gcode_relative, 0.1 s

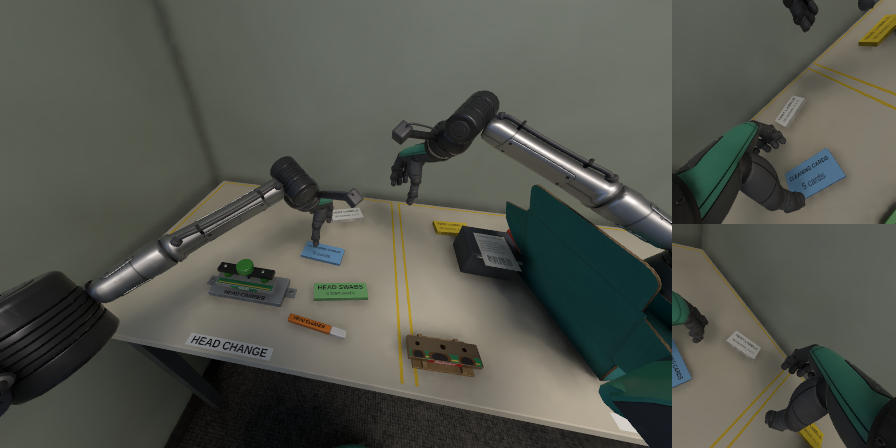R 559 -317 1004, 2 0 -100, 100 -6 2, 66, tips 15 9 125, 21 89 126, 4 91 125, -12 93 122, -27 94 107. L 572 -116 905, 1 0 -100, -87 50 -1, 77, tips 15 -1 124, 21 -93 126, 4 -93 125, -12 -94 122, -28 -94 107. Base. Head -15 32. Camera 151 -25 1284, 73 -23 -64, -26 -96 4

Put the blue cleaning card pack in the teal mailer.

T1 G91 G1 X-0.8 Y10.1 Z4.4 A0.0 B0.0 C0.0 S76.0
T1 M100 (middle) 0.0 -0.9 0.0
T2 G91 G1 X0.0 Y0.0 Z0.0 A0.0 B0.0 C0.0 S77.8
T2 M100 (little) 1.4 1.6 1.4
